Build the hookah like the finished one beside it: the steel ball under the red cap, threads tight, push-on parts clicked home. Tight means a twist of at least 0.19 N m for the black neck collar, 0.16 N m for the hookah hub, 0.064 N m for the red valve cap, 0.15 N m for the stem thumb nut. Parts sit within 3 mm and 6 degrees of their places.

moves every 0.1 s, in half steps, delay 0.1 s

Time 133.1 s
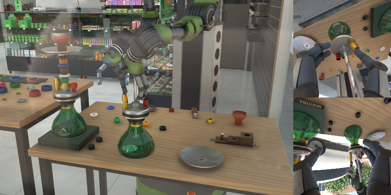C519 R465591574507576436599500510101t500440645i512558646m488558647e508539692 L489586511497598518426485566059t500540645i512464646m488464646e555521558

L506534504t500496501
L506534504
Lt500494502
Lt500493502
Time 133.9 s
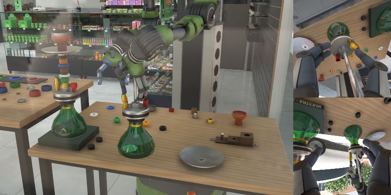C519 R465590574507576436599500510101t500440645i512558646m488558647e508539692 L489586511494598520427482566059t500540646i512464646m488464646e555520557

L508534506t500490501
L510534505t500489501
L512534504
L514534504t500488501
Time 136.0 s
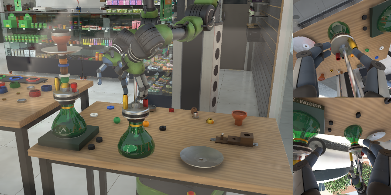C519 R465591574507576436599500510101t500440645i512558646m488558647e508539692 L489585511497598519427485566051t500532646i512464646m488464646e555522558

L504486501t500494499
L503486501t500506500
Lt500512501
Lt500512501
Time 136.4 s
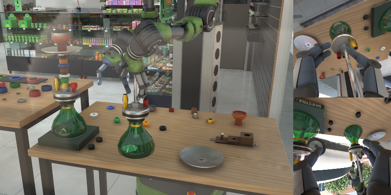C519 R465590574507577436599500510101t500440645i512558646m488558647e508539693 L490583511499598517426488566047t500529645i512464646m488464646e555522559

hold
Lt500504500
hold
hold
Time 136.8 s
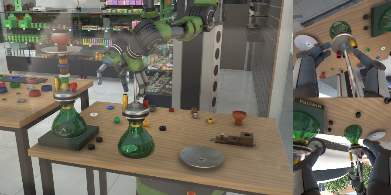C519 R465591574507577436599500510101t500440645i512558646m488558647e508539693 L490583511499599517426488566055t500536646i512464646m488464646e555522559

L496498508497506499500t500495500i500504500m500504500
L488498515497512497500t500488500i500512500m500512500
L476498523494522494500t500488500
L468500530491528491500t500493500i500508500m500507500
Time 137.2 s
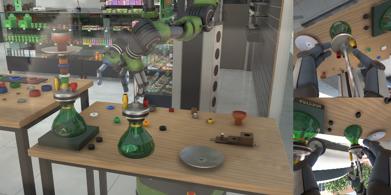C519 R465590574507577436599500510101t500440645i512558646m488558647e508539693 L488583513502599515430490571038t500528646i512472647m488472647e553521559

L464502531488532489500t500489497i500508498m500508498
L468508532489530491500t500497500i500503500m500503500
L478518522492522494500t500490497i500508498m500508498
L488528515495512497500t500478491i500517495m500517495
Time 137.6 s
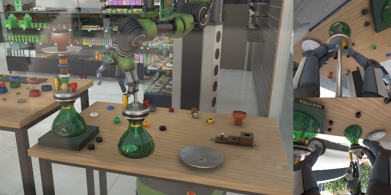C519 R465591574507576436599500510101t500440645i512558646m488558647e508539693 L483584517509599508443499582024t500520645i512479646m488479646e547519561

L496528508t500496499i500503500m500503500
L501522502t500509503i500495502m500495502
L504516499t500516506i500490504
L502508499500500500500i500494502
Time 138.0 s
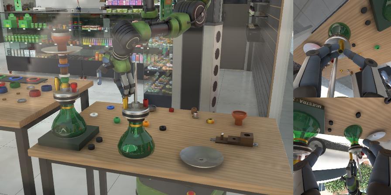C519 R465591574507576436599500510101t500440645i512558646m488558647e508539693 L482588518510599507444500583018t500517644i512482646m488482646e546518560

Lt500503501
hold
L503498503
hold
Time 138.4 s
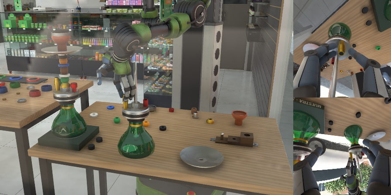C519 R465591574507577436599500510101t500440645i512558646m488558647e508539693 L482589518510599507444500583028t500524646i512478647m488478646e546517560

Lt500494500i500506500m500505500
hold
Lt500494500
Lt500494500i500506500m500505500
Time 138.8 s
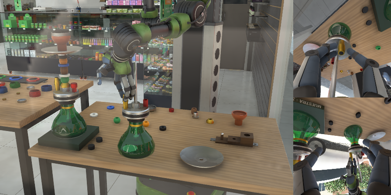C519 R465591574507577436599500510101t500440645i512558646m488558647e508539693 L482589518510599507444500583018t500518646i512483647m488483646e546518560

Lt500494500i500506500m500505500
Lt500494500i500506500
Lt500500499i500501499m500505500
Lt500497499i500503499m500501500
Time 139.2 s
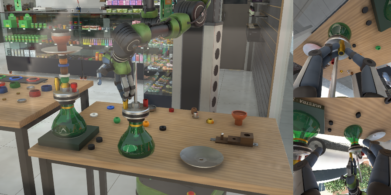C519 R465591574507576436599500510101t500440645i512558646m488558647e508539693 L482589518510599507444500583012t500515646i512486648m488487647e546518560

hold
Lm500499500
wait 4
L503496501
L503492501
L503488501
L501484502
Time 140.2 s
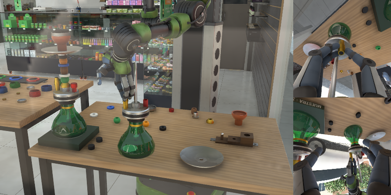C519 R465591574507577436599500510101t500440645i512558646m488558647e508539693 L482588518510599507444500583012t500515646i512486648m488486647e546518561

hold
Lm500501499
hold
hold
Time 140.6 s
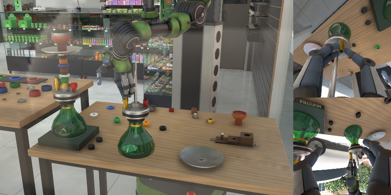C519 R465591574507577436599500510101t500440645i512558646m488558647e508539693 L482587518510599507444500583009t500514646i512487647m488487646e546518561

Lt500499499i500501499
L503496501500498500500t500501500i500500501m500499501
L502492499500496500500t500502500i500498500m500498501
L499484498500494500500t500503500i500497500m500496500
L496470493500486500500t500504500i500496499m500495500
L489458485500478500500t500508500i500492500m500492500
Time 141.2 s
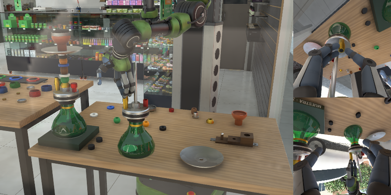C519 R465591574507576436599500510101t500440645i512558646m488558647e508539693 L481584517510599508440500580017t500517646i512484647m488483647e546518561

L484452472500470500500i500494500m500495500
L484454459497468499500t500504500i500496500
L501472453495474497500
L526498451492484496500
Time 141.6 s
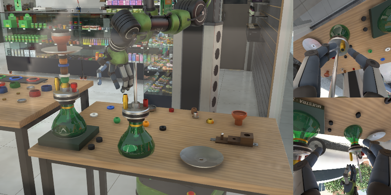C519 R465591574507576436599500510101t500440645i512558646m488558647e508539693 L480577510510599508428502569026t500522646i512479647m488479647e545516558

L561524456487500494500
L590544460485512492500
L609556466482520491500
L616562468482524489500
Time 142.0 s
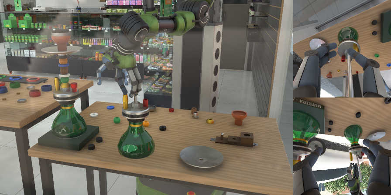C519 R465591574507576436599500510101t500440645i512558646m488558647e508539693 L492584504513599500431509572026t500522646i512479647m488479647e551519558

L618564467480526490500
L618562469480526490500
L612560475482526491500
L603558487485528492500
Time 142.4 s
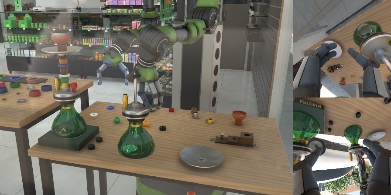C519 R465591574507577436599500510101t500440645i512558646m488558647e508539693 L514596497518597485445522580026t500522646i512479647m488479647e560526562

L590554504490536495500
L579550522494544496500
L577548542501554496500
L578548556505564496500
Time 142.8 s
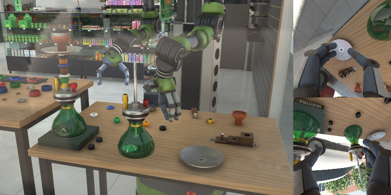C519 R465591574507577436599500510101t500440645i512558646m488558647e508539693 L526604500516596478465526590026t500522646i512479647m488479647e568532569

L587552564507574496500
L594556568509580497500
L599558570509584495500
L599556570509584495500
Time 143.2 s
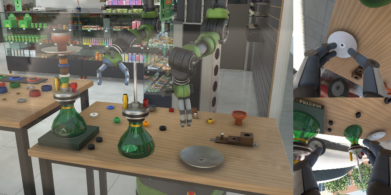C519 R465591574507576436599500510101t500440645i512558646m488558647e508539693 L543614512506597477514521597026t500522646i512479647m488479647e576538580

L597552571508580493500
L593548570510574492500
L587540570511566494500
L580532568511558494500
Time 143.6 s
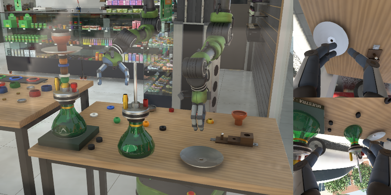C519 R465591574507577436599500510101t500440645i512558646m488558647e508539692 L559622523500598482554515583026t500522646i512479647m488479647e584542593

L575526568513550494500
L573522566512546492500
L571520567512544492500
L568520566512542492500
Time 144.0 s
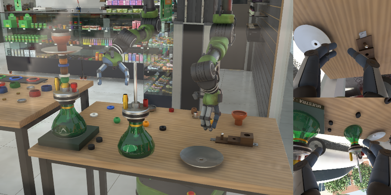C519 R465591574507577436599500510101t500440645i512558646m488558647e508539692 L570626533500599488573508568026t500522646i512479647m488479647e589543604

L563518563510540492500
L556516555508534493500
L543512540506526494500
L528508527504516494500
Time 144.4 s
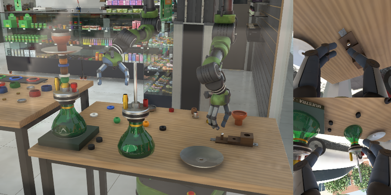C519 R465591574507577436599500510101t500440645i512558646m488558647e508539692 L580629543502600493586502551026t500522646i512479647m488479647e593543613

L515504514
L507502508501504497500
hold
L501500504500502500500
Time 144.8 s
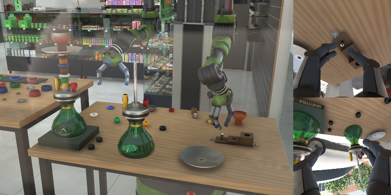C519 R465591574507577436599500510101t500440645i512558646m488558647e508539692 L582630545503600494588500548026t500522646i512479647m488479647e594542614

hold
hold
hold
L501506502t500498499i500502499
L501514502t500494498i500505498m500504499
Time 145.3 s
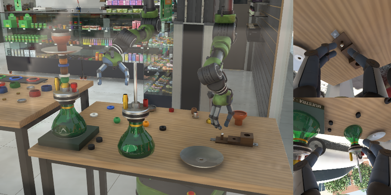C519 R465591574507577436599500510101t500440645i512558646m488558647e508539692 L582630545503600494588500547026t500522646i512479647m488479647e594542614

L501528502t500498500i500502500m500502500
L503538501t500494498i500505499m500505499
L503540503498500501500t500501501i500499501m500500501
L501534504
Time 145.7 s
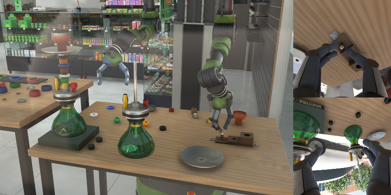C519 R465591574507577436599500510101t500440645i512558646m488558647e508539692 L582635545503600494588500547018t500518645i512483646m488482646e593543612

L501524502t500503501
L500514500i500499500
hold
L501502502
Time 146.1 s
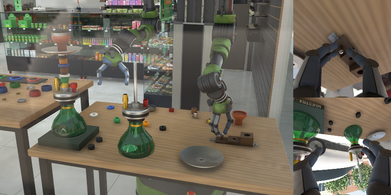C519 R465591574507577436599500510101t500440645i512558646m488558647e508539692 L582639545503600494588500547022t500520645i512481647m488481647e592543611

hold
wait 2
Lt500496500i500504500m500505500
Lt500495500i500505500m500506500
Lt500495500i500505500m500506499
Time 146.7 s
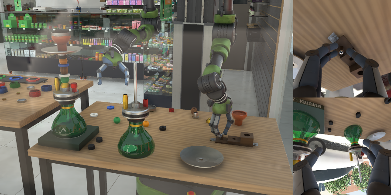C519 R465591574507577436599500510101t500440645i512558646m488558647e508539692 L582639545503600494588500547016t500517645i512484647m488484647e592543611

Lt500495500i500505500m500506499
Lt500495500i500505500m500506500
Lt500495500i500505500m500505500
Lt500499500i500505500m500500499
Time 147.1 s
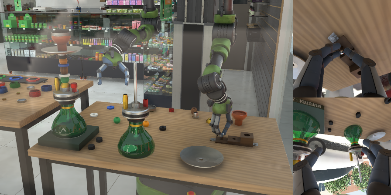C519 R465591574507577436599500510101t500440645i512558646m488558647e508539692 L582639545503600494588500547006t500512646i512489647m488489647e592543611

Lt500501500i500505500m500500499
Li500505500
Lt500496498i500501499m500503499
Lt500492497i500502498m500506498
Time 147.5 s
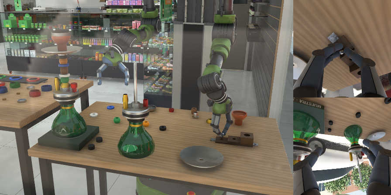C519 R465591574507577436599500510101t500440645i512558646m488558647e508539692 L582639545503600494588500547004t500512645i512494646m488488647e592543611

hold
Lt500495498m500506498
Lt500497499m500507498
hold
